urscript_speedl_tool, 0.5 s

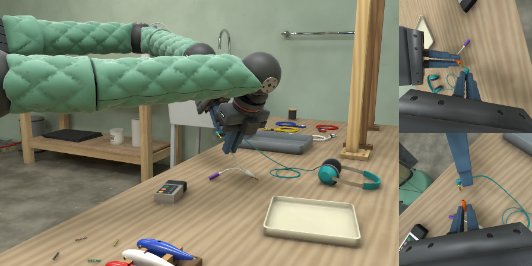R 72 226 911, -24 86 45, 88 0 48, 8. L 58 197 972, 27 83 -48, -38 55 74, 6. Camera 296, 0 20 98, 100 0 0

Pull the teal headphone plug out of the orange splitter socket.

speedl(in_tool([0.002, 0.001, 0.011, 0.00, -0.09, -0.01]), a=5) # right
rq_move(255) # right
speedl(in_tool([-0.001, 0.020, -0.018, 0.00, 0.00, 0.00]), a=5) # left
rq_move(255) # left
